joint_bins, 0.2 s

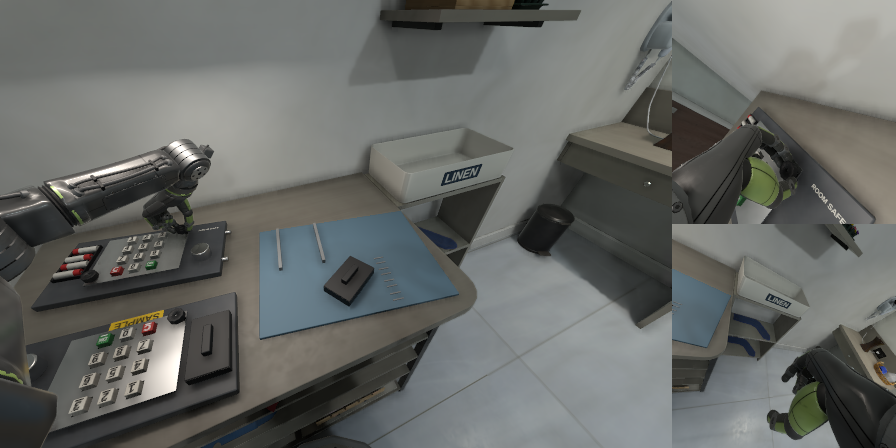R joints 136 90 -94 122 93 -94 32, 351 -384 235, -1 0 -100, 100 0 -1, 28, tips 15 17 124, 15 77 125, 6 43 74, -10 40 66, -21 39 60. L joints 94 59 -96 82 60 -105 116, 499 492 47, 0 0 -100, 12 -99 0, 20, tips 16 -29 124, 24 -64 125, 6 -64 125, -10 -40 65, -21 -39 59. Torso joints 288. Base. Head 10 41. Camera 104 15 465, 75 14 -65, 18 -98 0

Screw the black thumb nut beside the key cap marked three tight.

127 129 127 129 127 129 128 76 128 128 128 128 128 128 128 128 128 128 128 128 128 128 128 129 155 127 162 114 172 67 10 129 116 121 127 134 126 128 134 125 128 128 128 128 128 127 131 128 128 128 128 128
